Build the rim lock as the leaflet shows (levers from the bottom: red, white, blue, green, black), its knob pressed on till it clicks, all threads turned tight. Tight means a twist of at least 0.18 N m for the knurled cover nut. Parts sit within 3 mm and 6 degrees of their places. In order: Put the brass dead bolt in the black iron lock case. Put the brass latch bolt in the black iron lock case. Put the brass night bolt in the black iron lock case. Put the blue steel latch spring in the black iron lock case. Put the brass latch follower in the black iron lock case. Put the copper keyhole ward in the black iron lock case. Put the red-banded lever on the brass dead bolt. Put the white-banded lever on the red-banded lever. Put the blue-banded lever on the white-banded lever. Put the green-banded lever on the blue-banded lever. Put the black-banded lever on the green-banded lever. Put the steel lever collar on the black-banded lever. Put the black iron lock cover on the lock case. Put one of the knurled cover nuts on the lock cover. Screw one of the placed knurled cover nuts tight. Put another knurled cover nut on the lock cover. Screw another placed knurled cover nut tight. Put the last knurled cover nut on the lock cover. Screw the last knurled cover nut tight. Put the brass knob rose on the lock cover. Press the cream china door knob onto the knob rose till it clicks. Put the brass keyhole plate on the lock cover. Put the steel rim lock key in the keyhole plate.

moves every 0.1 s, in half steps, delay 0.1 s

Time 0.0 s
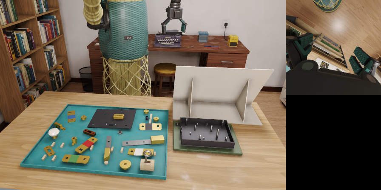C528 R549587612501600500598499519112e434515579

hold
B500500504
B500500514
B500500520
B500500515
B503500506
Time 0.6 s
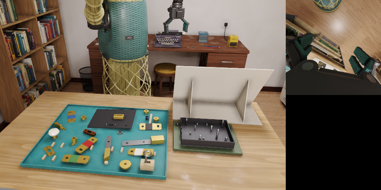C528 R554587616501600500597499523112e439515578

B510500500
B520500499
B529500500
B538500500
B546500500
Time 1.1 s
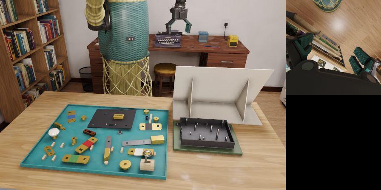C528 R557587606501600500597499523112e443515569

B553500500
B558500500
B562500500
B564500500
B564500500
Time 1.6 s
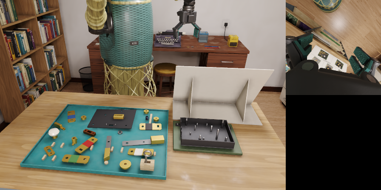C528 R564587575501600500597499523112e450515540

B563500500
B560500500
B556500500
B550500500
B542500500
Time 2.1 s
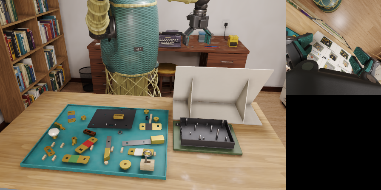C528 R572587543501600501597499523112e458515507

B533500500
B524500500
B515500500
hold
hold
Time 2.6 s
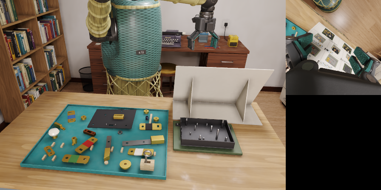C528 R575587529500600501597499523112e461515491

hold
hold
hold
R480498487500514500500
R458496477500528500500
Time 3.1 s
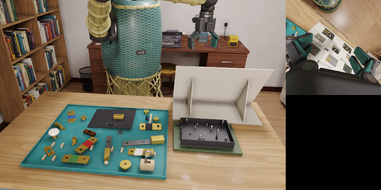C528 R575587529500600500598499522112e461515491

R434496462500532500500
R418498451500530500500
R413496448500532500500
R411494449500532500500
R411494449500530500500
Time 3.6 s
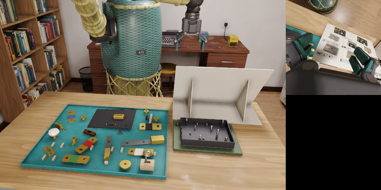C528 R554586517501600500600499491112e440513490

R412496446500530503500
R411496445500532503500
R410496447501532502500
R412496446501532502500
R412500443500532503500
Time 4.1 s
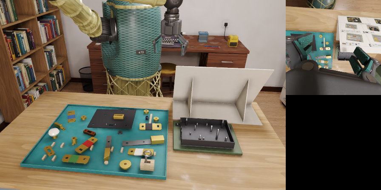C528 R529585502501600501592499462112e412514492

R417506440498532501500
R422516436498532501500
R431528432500530503500
R442538426500530503500
R455550424498532501500
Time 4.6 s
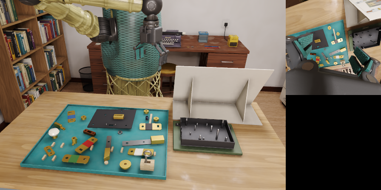C528 R508590484501600500577500436112e390518496

R469560426498532501500
R482568426498530501500
R492574426498530501500
R499576428498532501500
R503578430498532501500
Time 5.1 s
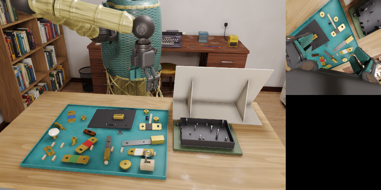C528 R501608463500600501554501416112e386527494

R505578434497530500500
R507578432497530500500
R505574434497532500500
R505568441497532500500
R505552456497530500500
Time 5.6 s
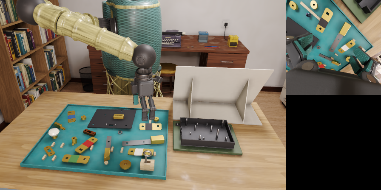C528 R501629444500600501525501403112e394536486

R503534470499528498500
R505516486499518498500
hold
R503498500
hold
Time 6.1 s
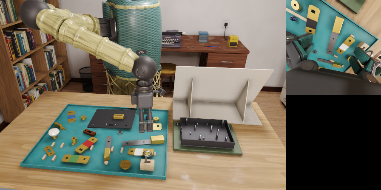C528 R502636439500600500509500400112e397539484

hold
hold
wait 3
R502516499500500500460
R502532499500500500460e504520492
R502546499500500500460e504526489
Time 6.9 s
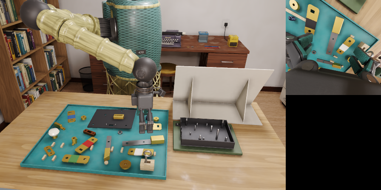C528 R502638438500600500509500400107e398540483

R500552500500500500460e507526490
R501542502500500500468e507518492
R501530502e505516494
R501514502
hold
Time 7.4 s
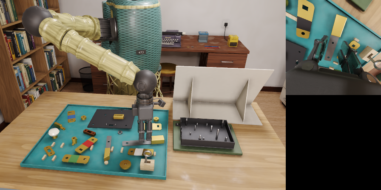C528 R502649438500600500509500400042e399546481

hold
hold
R500518500
R500538500497498500500
R501542502
R501532502500500500500
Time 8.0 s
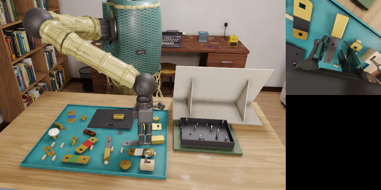C528 R502653438500600500509500400042e400548480

R501518502
hold
R500504500500500500460
R500504500500500500460
R500504500498500501460
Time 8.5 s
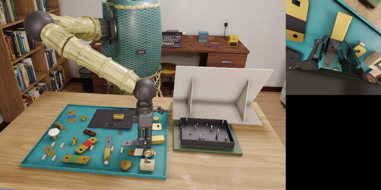C528 R502657438501600500509500400041e400550479

hold
hold
hold
R503486500
R506468501500504500500
R510460503500516500500
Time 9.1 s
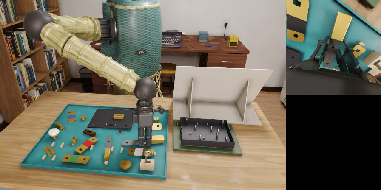C528 R503656438500600500509500400030e400550480

R511466504499530498500
R515474506499536498500
R516480505500538500500
R518482504500538500500
R521484504500538500500
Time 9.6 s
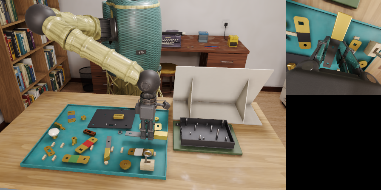C528 R506649440500600499479499402030e403544480

R520486507499536498500
R522488509499536498500
R520488507499536498500
R522486506500538500500
R523486508500538500500
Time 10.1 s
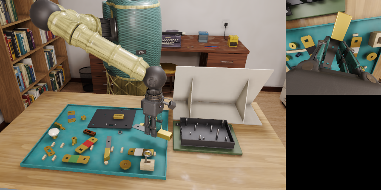C528 R512646441500600499445499416030e408540480

R523488508499536498500
R522490506499536498500
R522490506500538500500
R522490506500538500500
R523490508499536498500
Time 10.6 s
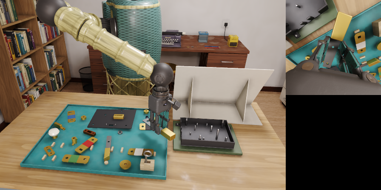C528 R518643443500600500419500442030e415536480

R523490508499536498500
R520492507499536498500
R523492508499538498500
R523492508500536500500
R522492506498536501500
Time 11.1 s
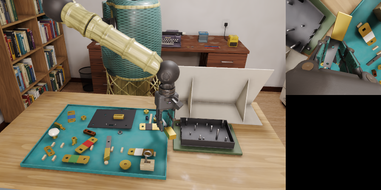C528 R524642445500600500403500474030e421532481

R523492508498538501500
R523492508499536498500
R523492508499536498500
R522494506500536500500
R522494506498536501500
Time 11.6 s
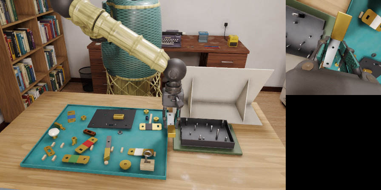C528 R531641447500600500401500510030e429528482

R523494508497538500500
R523494508497538500500
R523494508500536500500
R523496508500536500500
R522496506498536501500
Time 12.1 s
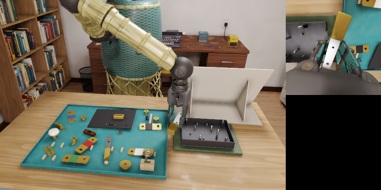C528 R537640449500600500411500545030e437524483

R523494508498536501500
R523494508499538498500
R523496508499538498500
R522496509498536501500
R523496508498536501500
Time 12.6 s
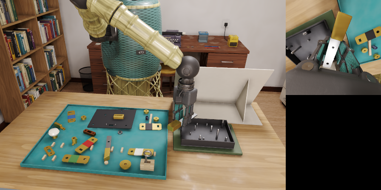C528 R543640450500600500433500574030e445521486

R523496508500536500500
R522494506500538500500
R522494506498538501500
R523494508498536501500
R524496509498536501500
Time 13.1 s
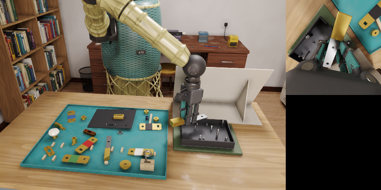C528 R549639452500600500464500593030e454517489

R523498508498536501500
R523496508500536500500
R522494506500538500500
R520496507498538501500
R520496507498534501500
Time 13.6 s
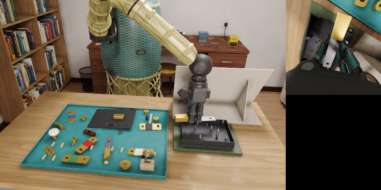C528 R556639454500600500499500600030e463514492

R514498505500520500500
hold
R497498500
hold
hold
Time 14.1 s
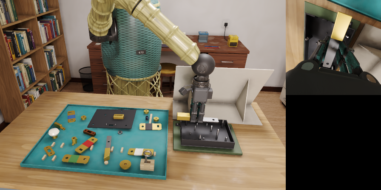C528 R558639455500600500512500599030e467513494

hold
R500508503500502500500
R498520504
R498530504500500500500
R500532503
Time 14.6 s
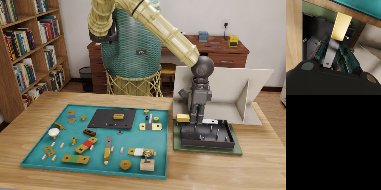C528 R558642455501600500513500599030e468514494

R500526500
R500516500
R500506503
hold
hold
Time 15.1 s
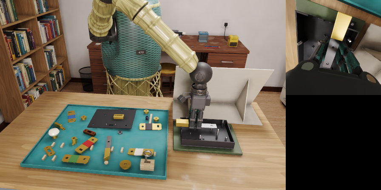C528 R557648455501600500512500599030e469517492

hold
R500510500
R500524500
R501528502
R500520500
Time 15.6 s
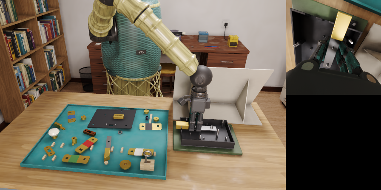C528 R558652455501600500512500599030e470519491

R498508501
hold
R501498502
hold
R500500500500500500510
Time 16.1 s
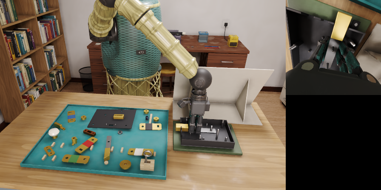C528 R558654456501600500512500599030e471520491

R500500500500500500505
hold
hold
hold
hold
R500478500
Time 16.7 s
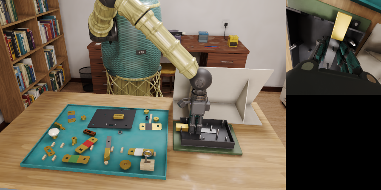C528 R558654455501600500512500599035e471520491

R497454500
R486438498500492500500
R472438493500484500497
R455460484500476500500
R438486477500468500500
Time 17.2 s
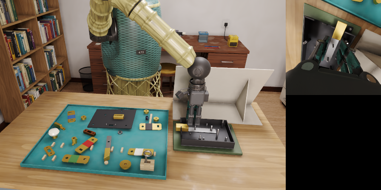C528 R553641454501600500504500600033e464514493

R430502477503464500500
R429506476503464500500
R430506477500464500500
R430506477498464501500
R433506478500464500500
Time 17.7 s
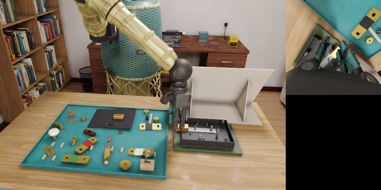C528 R534642447501600500470500595032e445516488

R433508478501464502500
R430508477501464502500
R430508477500464500500
R430508477500464500500
R432506479500464500500
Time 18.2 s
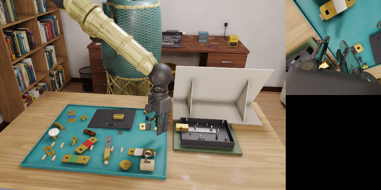C528 R515644441501600501439500579032e426521486

R433506478498464501500
R432506476498464501500
R430508477501464502500
R430508477501466502500
R432508476500466500500
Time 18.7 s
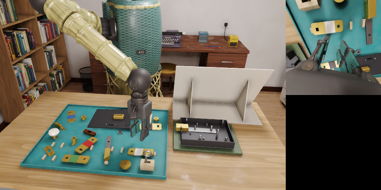C528 R496646434500600500415500553032e408526486

R433508478500464500500
R432508479500464500500
R430506477500464500500
R430506477498464501500
R436506478498464501500
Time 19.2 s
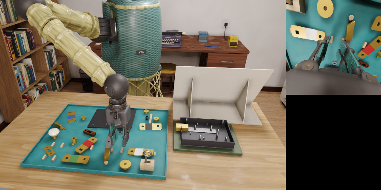C528 R476648428501600500402500521032e391532489

R447506483500464500500
R460504487501468502500
R481502494501480502500
hold
hold
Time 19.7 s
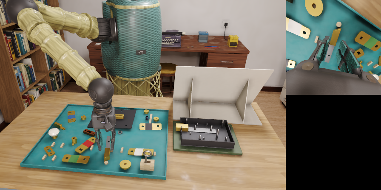C528 R465649424500600501400500494032e382537491

hold
hold
R502512499
R503524500497500500500
R503526500
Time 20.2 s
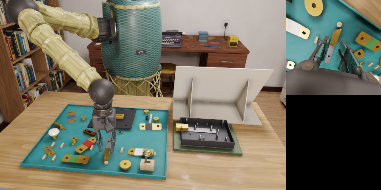C528 R466651424500600500400500494032e382537491

R501518502
R501510502
hold
hold
R500498500500500500468
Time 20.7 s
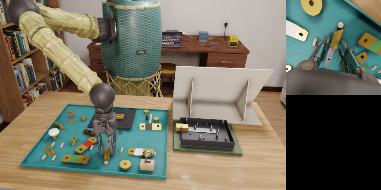C528 R466655424500600499400500494032e383539490

hold
hold
hold
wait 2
R501482502
R504462502500502500500
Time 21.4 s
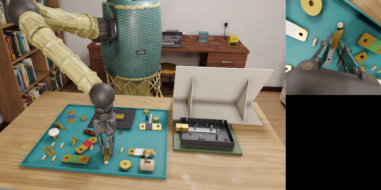C528 R466655424500600499400500494020e383539490

R515446504500512500500
R529440506500524500500
R542446506500530500500
R549452508500534500500
R553458510500536500500
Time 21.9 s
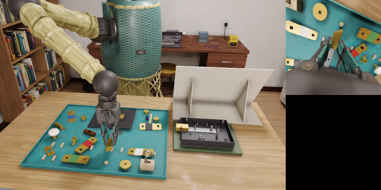C528 R471642425501600499400501510020e385532492

R556458511500534500500
R557466512500534500500
R558474511500536500500
R563484510500536500500
R564492512500534500500
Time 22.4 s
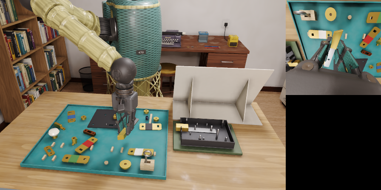C528 R486633428500600499410500543020e397523491

R565498513500534500500
R567498512500534500500
R567498512500534500500
R565498513500534500500
R565500513499536498500
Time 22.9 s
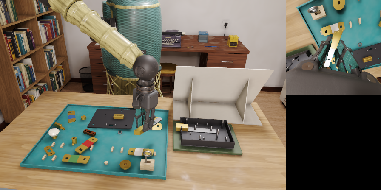C528 R505632431500600500429500570020e415519488

R564502512499536498500
R564504512500534500500
R564506512500534500500
R565506513500534500500
R565506513500534500500
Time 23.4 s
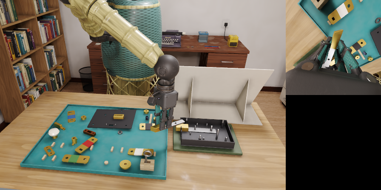C528 R523633435500600500457500590020e433516488

R564504512497536500500
R562506513497534500500
R564506512500534500500
R564506512500536500500
R553506510499536498500
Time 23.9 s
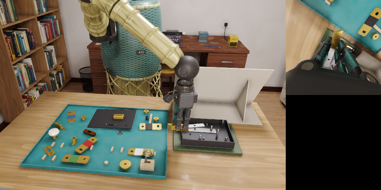C528 R541636438500600500489500599020e451516489

R539506508499532498500
R519502506500518500500
R504498502500506500500
R498498501
hold
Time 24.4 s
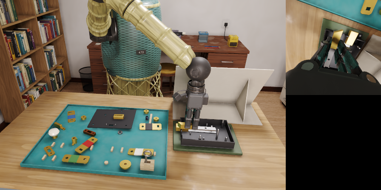C528 R549637440500600500512500599020e461516491

hold
hold
R500510500500498500500
R501522502
R501528502
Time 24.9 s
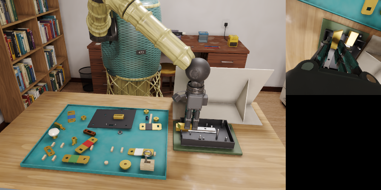C528 R549639440500600500512500599020e461516490

R500530500
R498524501
R498516501
R501506502
hold
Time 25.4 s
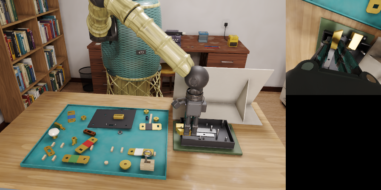C528 R549646440500600500512500599020e462520489

hold
hold
R500508500
R500516500
R500518500
R500514500
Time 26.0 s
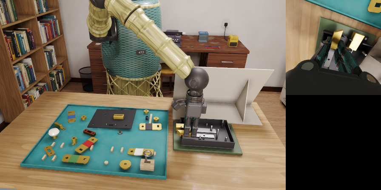C528 R549648440500600500512500599020e463521488

R498514501
R500514503
R501508502
R500502500
hold
